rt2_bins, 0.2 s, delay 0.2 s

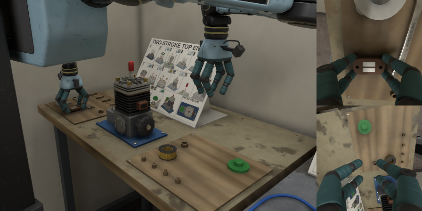R 382 -233 195, 0 1 -100, -94 34 0, 26, tips 19 -20 130, 19 21 131, -19 21 131, -19 -21 131. L 359 360 17, 0 1 -100, 99 -13 0, 49, tips 19 32 131, 19 -33 131, -19 -34 131, -19 33 131. Base. Camera -278 -561 412, 74 57 -34, 61 -79 0

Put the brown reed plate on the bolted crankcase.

0 128 128 128 128 128 128 197 128 128 128 128 128 128 128 128 128 128 128 128 128 128 132 128 128 128 185 128 128 128 128 128 128 128 128 128 128 128 128 128 128 128
